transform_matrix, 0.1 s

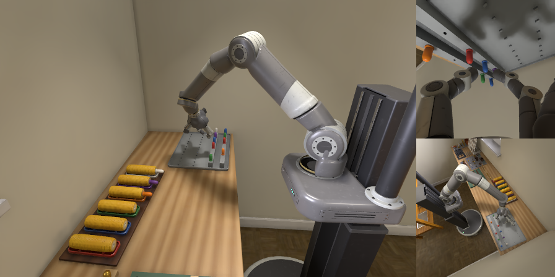R 479 -480 129, -26 -49 -83, 75 -65 14, 26, tips 0 -26 176, 30 125 157, 0 24 178, -30 125 157. Base. Camera 413 692 660, 4 -90 -43, -100 -4 1
matrix: 0.609 0.748 -0.263 0.479 0.585 -0.648 -0.489 -0.480 -0.536 0.144 -0.832 0.129; gripper: 0.026; thumb: 0.000 -0.026 0.176; index: 0.030 0.125 0.157; middle: 0.000 0.024 0.178; ring: -0.030 0.125 0.157
base: 0.000 0.000 0.000

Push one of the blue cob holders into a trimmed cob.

matrix: 0.459 0.809 -0.367 0.459 0.574 -0.585 -0.573 -0.513 -0.678 0.052 -0.733 0.121; gripper: 0.027; thumb: 0.000 -0.027 0.175; ring: -0.030 0.126 0.156
